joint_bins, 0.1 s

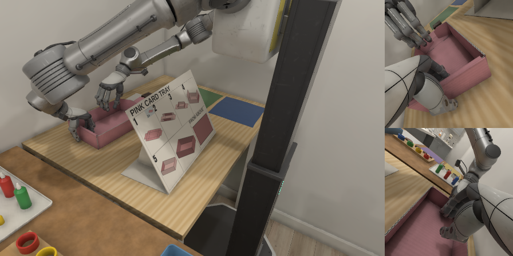R joints 50 20 -76 62 -67 32 107, 550 126 103, 1 24 -97, 2 97 24, 30, tips 15 28 134, 25 74 135, 7 74 136, -11 75 131. L joints 38 46 -62 75 101 -51 -77, 571 262 19, 0 0 -100, 2 100 0, 32, tips 15 -27 134, 25 -75 135, 7 -75 135, -11 -78 131. Torso joints 940. Base. Camera -196 785 630, 40 -74 -54, -86 -51 7

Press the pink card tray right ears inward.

128 128 128 128 128 128 128 74 128 128 128 128 128 128 128 128 128 128 128 128 128 128 128 128 128 128 129 95 128 128 128 128 128 128 128 128 128 128 128 128 128 128 128 128
